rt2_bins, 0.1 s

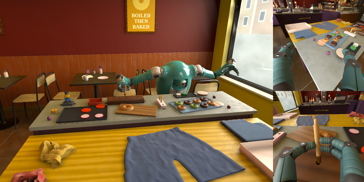R 368 -618 979, 95 11 -28, 11 -99 0, 7, tips 0 -14 129, 12 10 131, -12 10 130. L 341 435 1089, 72 -61 -32, -64 -77 1, 126, tips 0 75 145, 12 -74 147, -12 -74 147. Base. Camera 1901 -803 1514, -93 17 -33, 19 98 0

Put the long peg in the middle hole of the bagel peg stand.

0 127 129 128 130 115 127 255 128 128 128 128 128 128 128 128 128 128 128 128 128 128 128 0 128 128 128 128 128 128 128 128 128 128 128 128
